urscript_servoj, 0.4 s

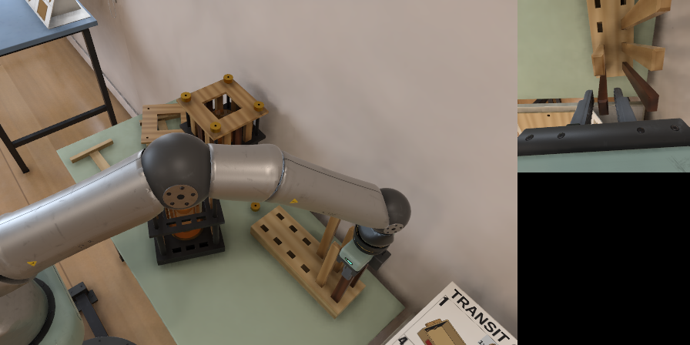R joints 22 57 -9 62 9 61 55, 638 -305 214, 0 0 -100, 100 6 0, 30. Torso joints 592. Base. Camera 214 -436 985, 42 46 -78, 78 -62 6
servoj([0.3874, 0.9954, -0.1642, 1.0887, 0.1534, 1.0705, 0.9571])
rq_move(185)
set_torso([0.592])
set_base([0.000, 0.000, 0.0000])

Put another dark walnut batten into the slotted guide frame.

servoj([0.3919, 0.9930, -0.1595, 1.0941, 0.1589, 1.0629, 0.9517])
rq_move(255)
set_base([0.000, 0.000, 0.0005])
